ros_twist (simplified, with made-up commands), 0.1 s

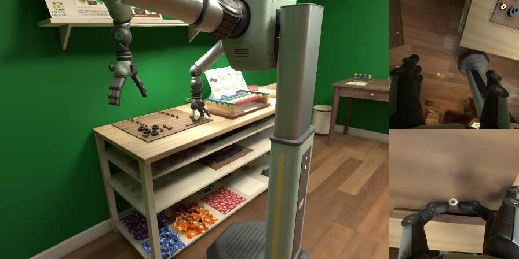R 550 -210 8, 1 1 -100, 3 -100 -1, 15, tips 0 -18 129, 23 101 131, 0 14 130, -23 102 129. L 427 370 293, 0 0 -100, 0 -100 0, 126, tips 0 76 145, 23 -74 147, 0 -74 147, -23 -74 147. Base. Camera -413 975 503, 60 -72 -34, -78 -63 -5

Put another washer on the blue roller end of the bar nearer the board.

right_twist: {linear: {x: 0.000, y: 0.000, z: 0.000}, angular: {x: 0.00, y: 0.00, z: 0.00}}
right_gripper: {position: 0.008}
right_thumb: {thumb_x: 0.000, thumb_y: 0.016, thumb_z: 0.001}
right_index: {index_x: 0.000, index_y: 0.000, index_z: 0.000}
right_middle: {middle_x: 0.000, middle_y: -0.014, middle_z: 0.000}
right_ring: {ring_x: 0.000, ring_y: 0.000, ring_z: 0.000}
left_twist: {linear: {x: 0.000, y: 0.000, z: 0.000}, angular: {x: 0.00, y: 0.00, z: 0.00}}
left_gripper: {position: 0.126}
left_thumb: {thumb_x: 0.000, thumb_y: 0.000, thumb_z: 0.000}
left_index: {index_x: 0.000, index_y: 0.000, index_z: 0.000}
left_middle: {middle_x: 0.000, middle_y: 0.000, middle_z: 0.000}
left_ring: {ring_x: 0.000, ring_y: 0.000, ring_z: 0.000}
cmd_vel: {linear: {x: 0.000, y: 0.000}, angular: {z: 0.00}}
